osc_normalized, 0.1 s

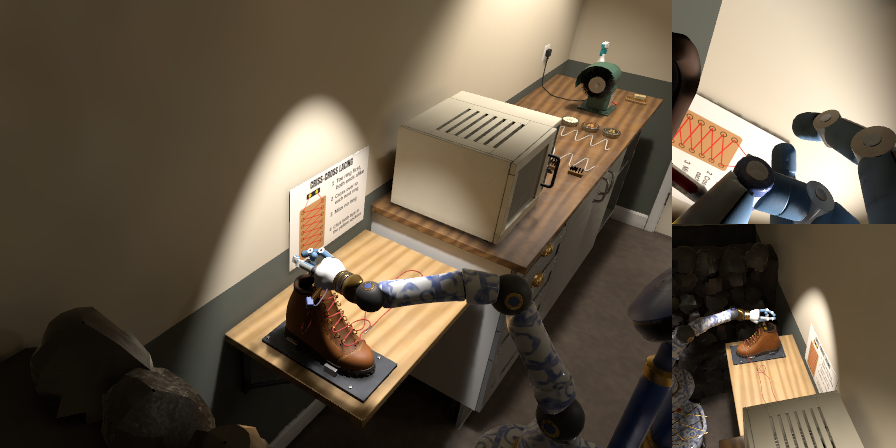R 777 32 1093, 95 -30 -13, 12 -5 99, 27, tips 0 34 89, 13 8 147, -13 8 147. Base. Camera 121 1125 2038, 38 -75 -54, -87 -48 5

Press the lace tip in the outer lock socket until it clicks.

[0.000, 0.000, 0.000, 0.000, 0.000, 0.000, 0.64, 0.000, 0.000, 0.000, 0.000, 0.000, 0.000, 0.000, 0.000, 0.000, 0.000, 0.000, 0.000]
